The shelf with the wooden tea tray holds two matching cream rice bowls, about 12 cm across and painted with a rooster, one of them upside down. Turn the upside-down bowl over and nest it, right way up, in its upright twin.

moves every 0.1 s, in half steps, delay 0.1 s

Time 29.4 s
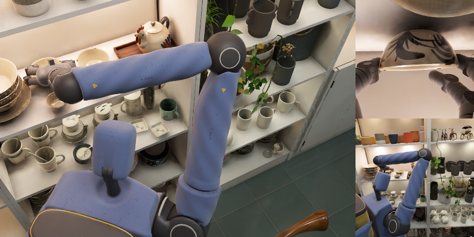C552 R393739492455553572413490452087t500441677i515567677m485534676e536682449

Rt500511500i500474500m500508502
Rt500509500i500476500m500508501
Rt500509500i500477500
Rt500510500
Rt500514500i500474500m500499500
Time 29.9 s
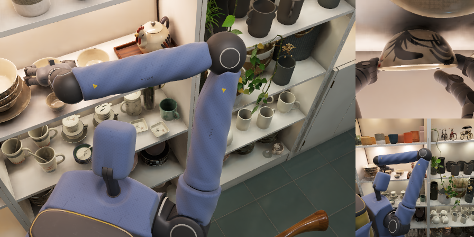C552 R393739492455553572413490452093t500439676i515565677m485543678e536681449

Rt500516500i500474500m500497500
R499496497t500517500i500473500
R499486497
R499472497t500516500i500475500
R503450499
R510434502500498500500t500514500i500476500m500501500
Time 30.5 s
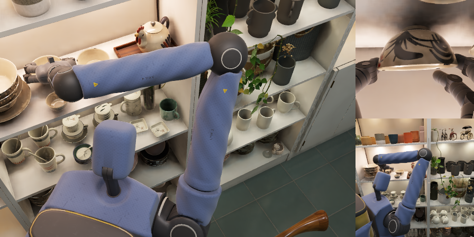C552 R394734492455553572413490452092t500439676i515565678m485541678e537681448

R533432510500494500500
R556440516500490500500i500477500e588522500
R577456523500486500500m500501500e610538508
R587470526500484500500e624554516
R591486527500482500500e628568522
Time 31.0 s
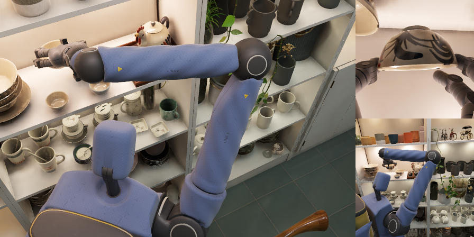C552 R410721497448553567418490444092t500439676i515565678m485542678e560688448

R589496526500480500500i500476500e625576519
R580506522500486500500e609570511
R570510520500492500500e588558504
R547510512e559540500
R527508508e538524497
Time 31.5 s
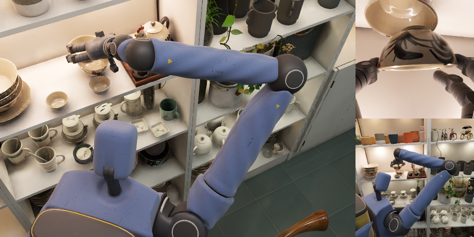C552 R430722503441553561424490435092t500439676i515565678m485542678e582701450

R510504502498500499500
R502498501
hold
hold
hold
hold
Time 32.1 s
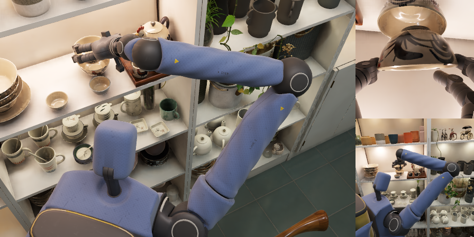C552 R433723503441553560425490435092t500439676i515565678m485542678e587704449

R496498498
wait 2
R496508500
R495518502
R494532504
R496540505
R497540503
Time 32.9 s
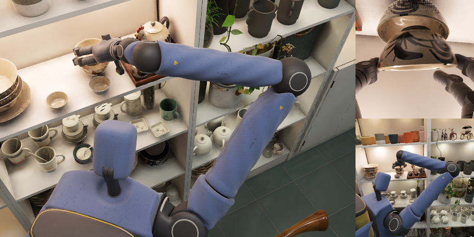C552 R432729505441553560425490435092t500439676i515565678m485542678e587707452

R498530499
R497524497
R496518498
hold
R496502498i500475499
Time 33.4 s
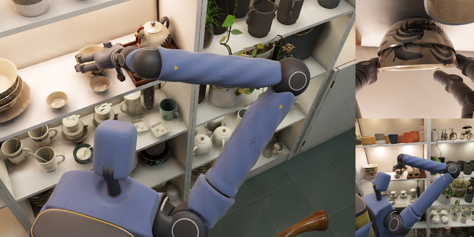C552 R432736505441553561425490435092t500439676i515565678m485542678e588709455

Ri500476500
hold
Rt500511500i500482500
Rt500504500i500494500
Rt500499500i500501500m500501500
Rt500498500i500502500m500503500
Rt500497500i500502500m500504500
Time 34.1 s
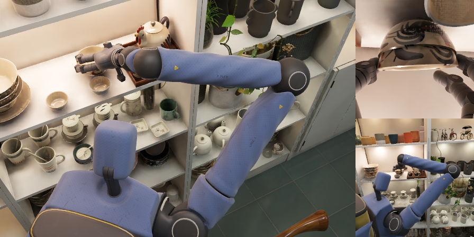C552 R432736505441553560425490435096t500437676i515568677m485543678e588709455

Rt500496500i500503500m500505500
Rt500489500i500511500m500520500
Rt500485500i500512501m500527501
Rt500491500i500506500
Rt500498500i500499500
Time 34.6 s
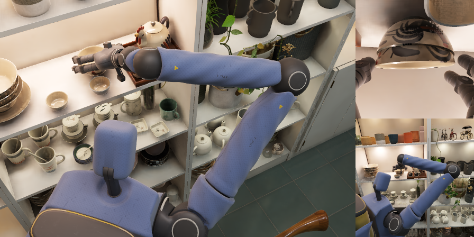C552 R432736505441553560425490435129t500422676i515579678m485569679e588709455

Rt500503500i500494500
Ri500495500
R497496497t500499500i500499500m500503499
R501486492
R508474486t500497500i500503500m500504499
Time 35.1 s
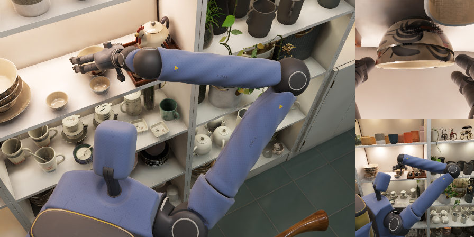C552 R433735504441553560425490435128t500424676i515575678m485574678e588709454

R525464469m500503500e531494464
R541462452t500497500i500503500m500504500e547496449
R559462436
R566464431t500498500i500503500m500502500
R566468431t500498500i500503500m500502500
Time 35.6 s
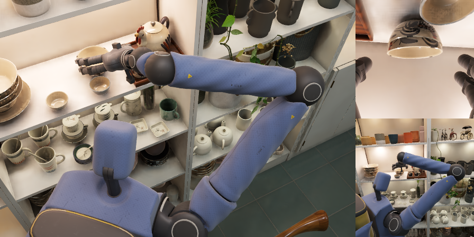C552 R445725492441553561425490435136t500420676i515578678m485579678e599708441

R557472436t500498500m500502500
R541478452
R525486469e531508464
R511492485
hold
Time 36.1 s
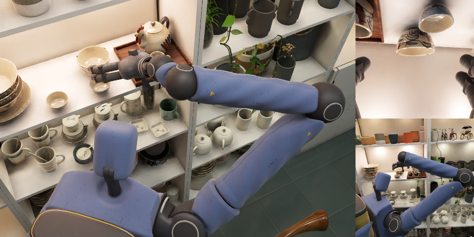C552 R456721481441553561425490435140t500418676i515581678m485581678e608709430

R496498498
hold
hold
hold
hold
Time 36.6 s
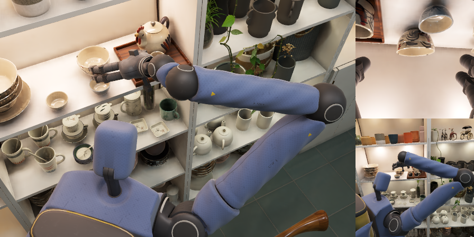C552 R456721481441553560425490435140t500418676i515581678m485581678e608709430

hold
hold
hold
hold
hold
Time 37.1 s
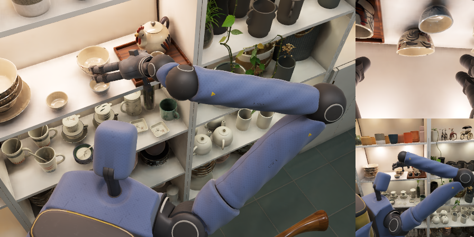C552 R456721481441553560425490435140t500418676i515581678m485581678e608709430

done
